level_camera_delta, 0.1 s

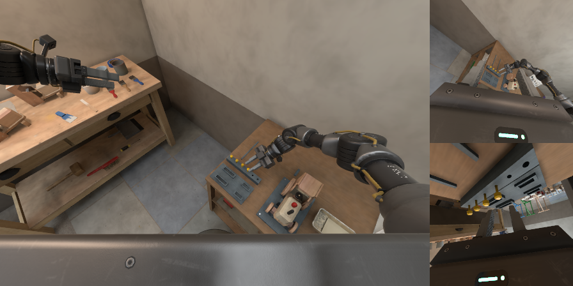R 182 748 375, -68 71 -20, 27 -1 -96, 34. L -317 287 434, 75 50 44, 66 -61 -43, 70. Base. Head 0 55. Camera 1622, 0 82 57, 100 0 0

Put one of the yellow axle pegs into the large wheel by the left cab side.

R501504501500500500500 L500500500 B500500500
